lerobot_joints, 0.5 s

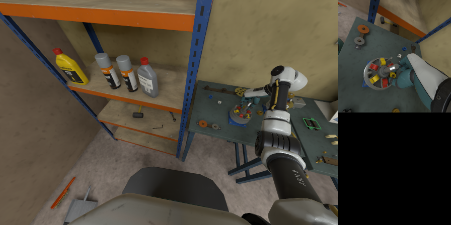R joints 52 24 62 45 -103 -61, 577 -366 96, -9 -10 -99, 51 85 -13, 8, tips 15 31 125, 16 63 126, 6 44 67, -10 41 60, -22 41 54. Torso joints 360. Base. Head 9 51. Camera 82 7 604, 60 10 -79, 15 -99 -1
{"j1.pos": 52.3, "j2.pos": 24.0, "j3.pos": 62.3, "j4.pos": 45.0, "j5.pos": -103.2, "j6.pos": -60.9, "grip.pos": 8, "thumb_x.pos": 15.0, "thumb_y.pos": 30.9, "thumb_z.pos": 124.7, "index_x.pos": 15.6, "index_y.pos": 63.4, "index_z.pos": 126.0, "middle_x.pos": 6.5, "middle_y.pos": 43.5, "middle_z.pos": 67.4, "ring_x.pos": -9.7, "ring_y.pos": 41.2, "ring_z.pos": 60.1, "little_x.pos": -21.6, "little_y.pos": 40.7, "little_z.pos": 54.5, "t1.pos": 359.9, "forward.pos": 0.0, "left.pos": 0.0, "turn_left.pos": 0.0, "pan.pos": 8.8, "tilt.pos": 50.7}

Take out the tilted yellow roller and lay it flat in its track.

{"j1.pos": 52.9, "j2.pos": 24.1, "j3.pos": 62.6, "j4.pos": 45.1, "j5.pos": -104.0, "j6.pos": -60.5, "grip.pos": 0, "thumb_x.pos": 15.0, "thumb_y.pos": 37.3, "thumb_z.pos": 123.0, "index_x.pos": 16.3, "index_y.pos": 56.0, "index_z.pos": 123.6, "middle_x.pos": 6.4, "middle_y.pos": 43.5, "middle_z.pos": 67.3, "ring_x.pos": -9.7, "ring_y.pos": 41.4, "ring_z.pos": 60.0, "little_x.pos": -21.4, "little_y.pos": 40.2, "little_z.pos": 55.0, "t1.pos": 360.0, "forward.pos": 0.0, "left.pos": 0.0, "turn_left.pos": 0.0, "pan.pos": 8.8, "tilt.pos": 50.7}
